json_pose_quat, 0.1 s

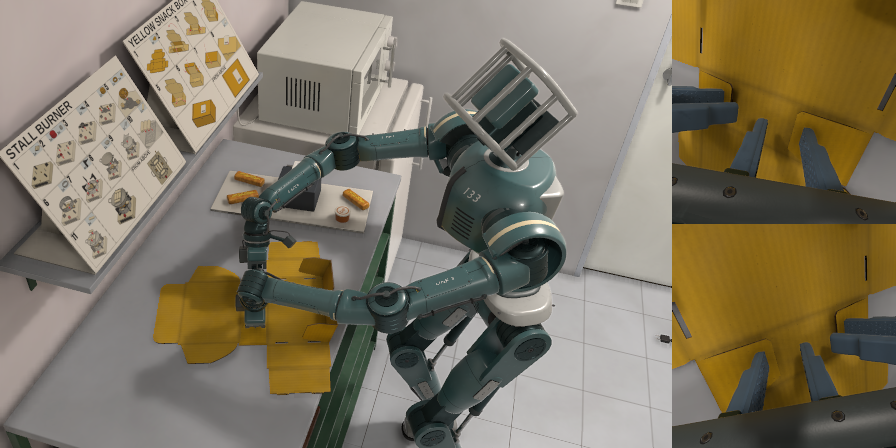R 600 -35 32, 4 44 -90, 7 90 44, 34. L 610 49 32, -3 -43 -90, 8 90 -43, 35. Base. Camera 666 1218 1308, -16 -75 -64, -99 16 5
{"right": {"position": [0.600, -0.035, 0.032], "rotation": [0.013, 0.039, 0.974, 0.225], "gripper": 0.034}, "left": {"position": [0.610, 0.049, 0.032], "rotation": [0.006, -0.043, -0.974, 0.222], "gripper": 0.035}, "base": [0.000, 0.000, 0.000]}

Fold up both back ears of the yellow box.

{"right": {"position": [0.599, -0.050, 0.055], "rotation": [0.009, 0.040, 0.982, 0.184]}, "left": {"position": [0.613, 0.064, 0.055], "rotation": [0.006, -0.043, -0.982, 0.182]}}
